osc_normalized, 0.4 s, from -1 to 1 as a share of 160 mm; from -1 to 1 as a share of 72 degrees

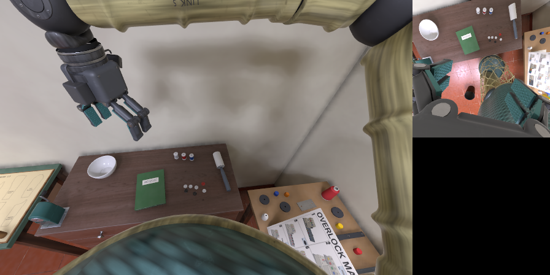R 305 322 677, 0 0 -100, 0 -100 0, 112. Base. Head 22 46. Camera 129 30 926, 64 26 -72, 38 -93 0

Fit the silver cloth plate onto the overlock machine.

[0.000, 0.000, 0.000, 0.000, 0.000, 0.000, -1.00, 0.114, 0.000, -0.008, 0.000, 0.000]
